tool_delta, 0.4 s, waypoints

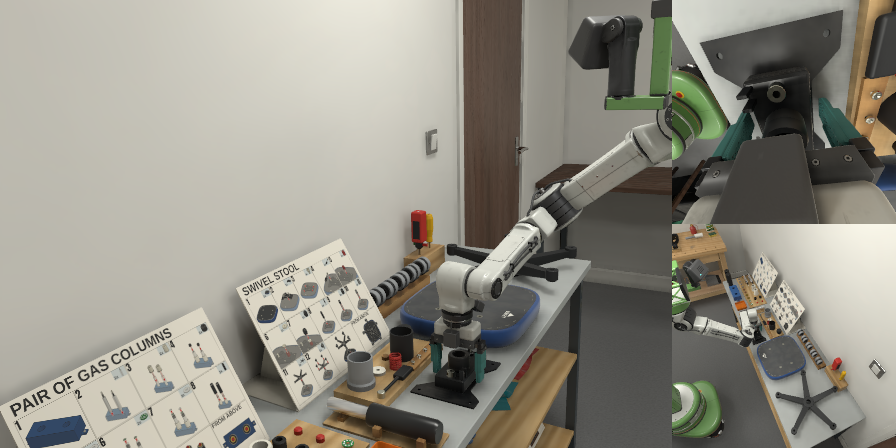R 241 703 1273, 1 100 0, -84 1 54, 94. Base. Camera 729, -2 25 97, 100 6 0

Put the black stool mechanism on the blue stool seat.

R500501501500500500460 B500500500
